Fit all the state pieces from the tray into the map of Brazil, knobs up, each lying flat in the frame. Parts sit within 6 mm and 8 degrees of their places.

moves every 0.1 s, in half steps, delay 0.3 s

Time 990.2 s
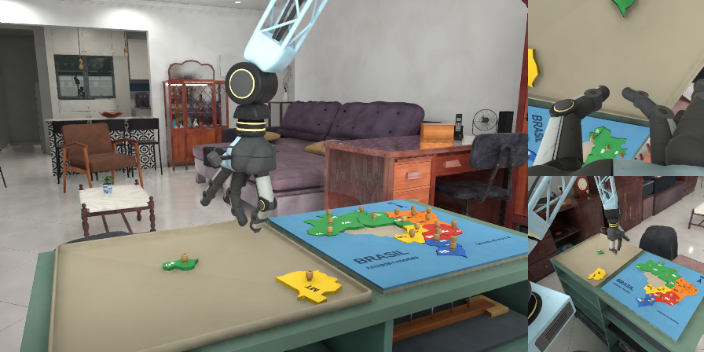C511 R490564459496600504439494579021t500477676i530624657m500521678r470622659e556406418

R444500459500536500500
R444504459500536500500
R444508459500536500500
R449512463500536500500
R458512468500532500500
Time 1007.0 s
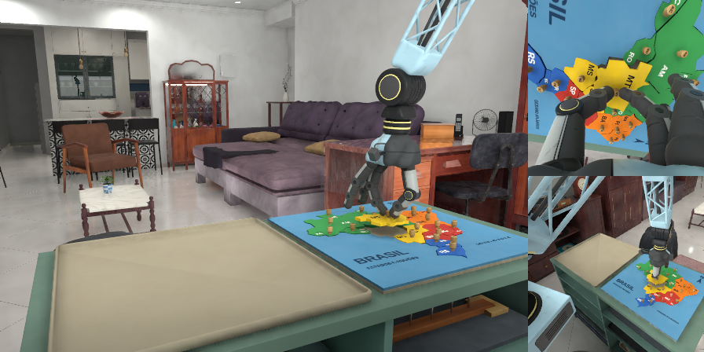C511 R573566485497600503434495575006t500485675i530595677m500514678r470594676e612401428

R501508498i500502499r500502500
R503524499501500503500r500502499
R503532499
R502528501501502503500
R500518500
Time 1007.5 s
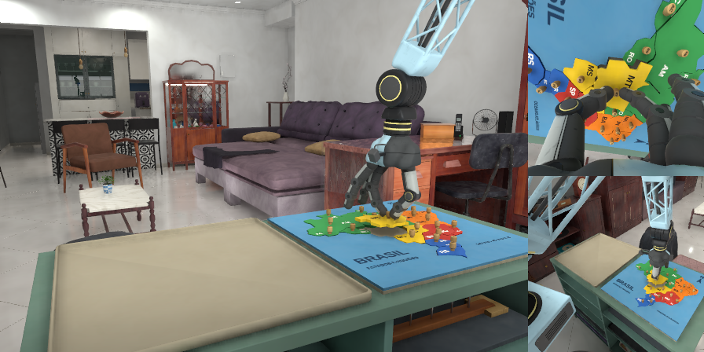C511 R573568485496600504434494575007t500484675i530596676m500515678r470596676e612402429

R498512499500500500500
R499506497
hold
Rm500492497r500501500
Rt500506498m500490496r500500501
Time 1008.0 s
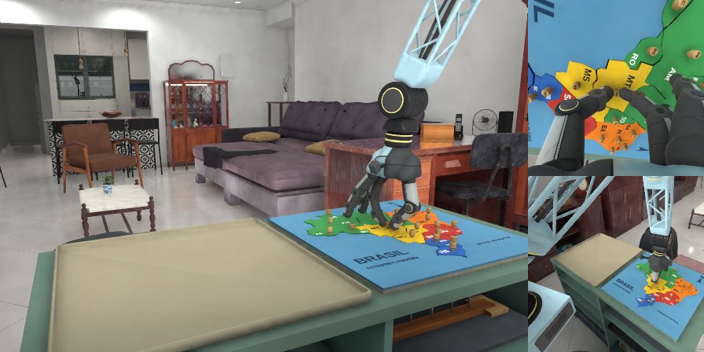C511 R573573485495600504435493575007t500484675i530597675m500515678r470596675e611405432

Rt500507498i500499500m500488496r500499501
Rt500503499m500494498r500499500
Rt500499500i500501500m500500501
R500502500i500501500m500501500r500501499
Rt500499500
Rt500498500m500501499
hold
Rt500494500m500504499
Rt500494501m500503500
Rt500493501
hold
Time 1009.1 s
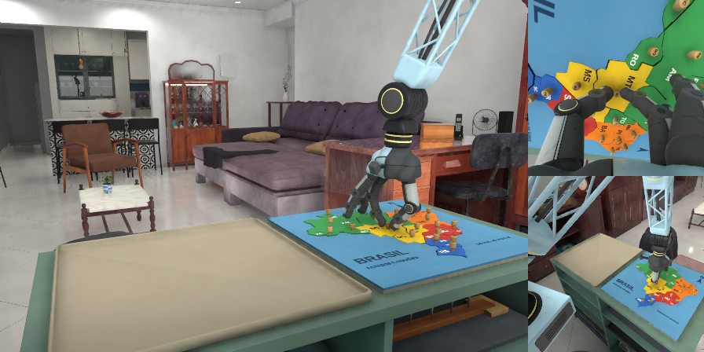C511 R573573485495600504435493575010t500484675i530597675m500517678r470597675e611405432

R500492500t500495501
R500478500
R501458496t500498500i500509495r500509495
R504442489t500500501i500517490m500501500r500515491
R505428476t500501500i500519488r500516490
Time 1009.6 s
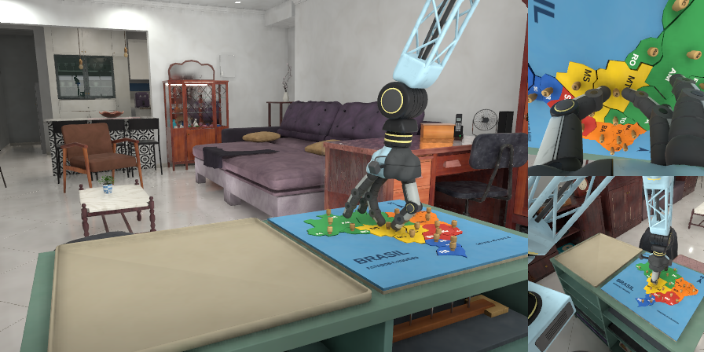C511 R573573485495600504435494575019t500478675i530597675m500520678r470597675e611405432

R508418461i500516489r500513491
R512414447i500512491r500510494
R515416438i500508493r500507496
R516422436i500505496r500506496e526438418
R514428435r500505496
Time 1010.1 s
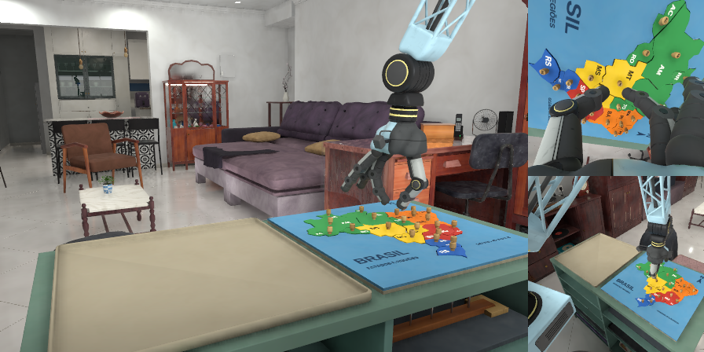C511 R574556480495600505435493575021t500477676i530616664m500521678r470613665e614393420

R513442445r500504496
R509460459
R506478475
hold
R501498498
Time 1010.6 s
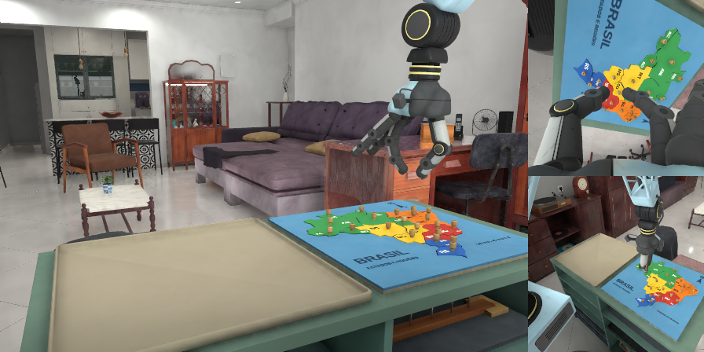C511 R578536464495600506435493575021t500477676i530625657m500521678r470623658e619376398

hold
hold
hold
hold
hold
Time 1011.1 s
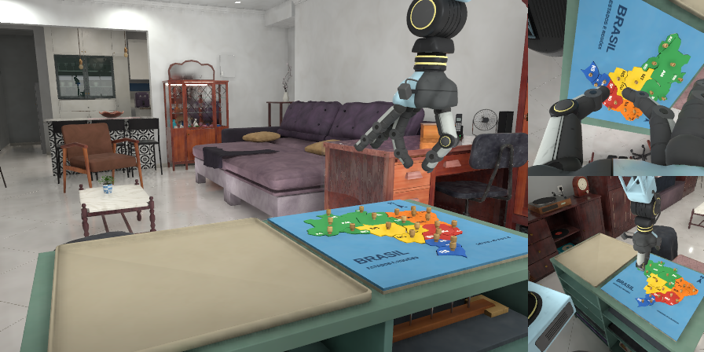C511 R579533460495600505435493575021t500477676i530625657m500521678r470624657e619374394

hold
hold
hold
hold
hold
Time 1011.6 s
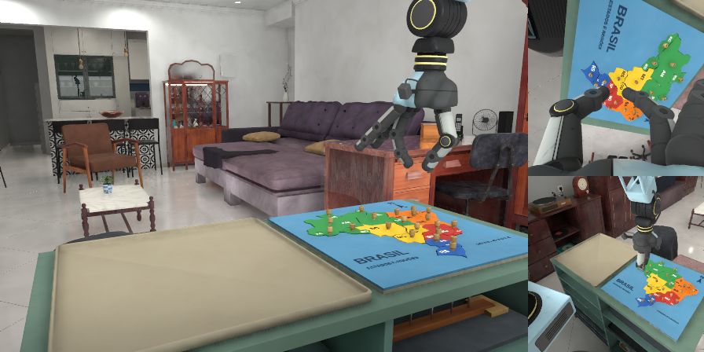C511 R579533460495600504435493575021t500477676i530625657m500521678r470624657e619374394

hold
hold
hold
hold
hold
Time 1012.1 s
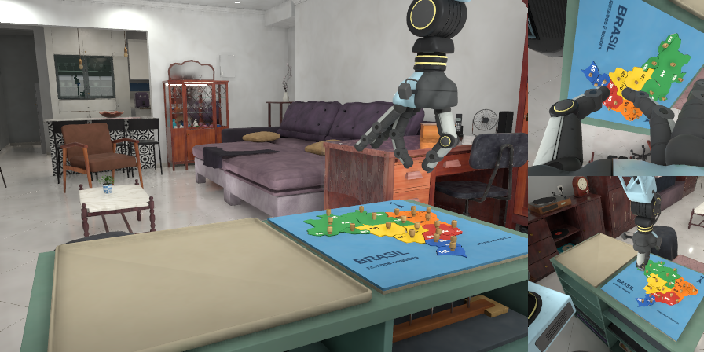C511 R579533460495600504435493575021t500477676i530625657m500521678r470624657e619374394

done
